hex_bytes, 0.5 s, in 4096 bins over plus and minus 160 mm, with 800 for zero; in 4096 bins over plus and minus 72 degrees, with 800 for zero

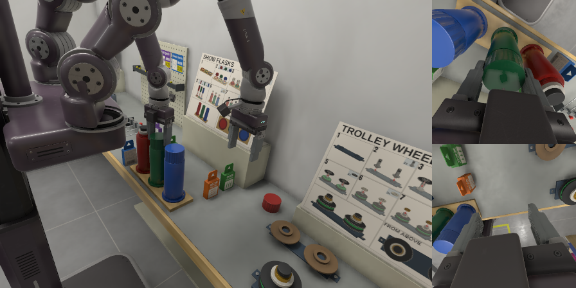R 113 326 608, -1 100 0, 66 0 -75, 78. L -164 395 763, -1 100 0, -87 0 50, 63. Base. Camera 598, 5 46 89, 99 -10 0

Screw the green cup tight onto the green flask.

9F0886A128018308831BC7F87F67917FD80061023C800800800
